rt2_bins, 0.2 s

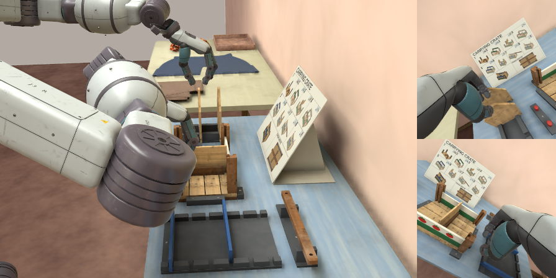R 579 -18 153, 6 -1 -100, 96 -26 7, 20, tips 22 37 153, 29 78 155, 6 78 154. L 773 412 208, 6 -2 -100, -96 26 -6, 22, tips 22 -37 153, 29 -79 155, 5 -79 154. Base. Camera 353 -1053 623, 27 88 -38, 95 -30 -3

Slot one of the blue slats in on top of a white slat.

0 118 97 114 128 128 128 211 128 128 128 128 128 128 128 128 128 128 128 128 128 128 128 208 128 128 128 128 128 128 128 128 128 128 128 128
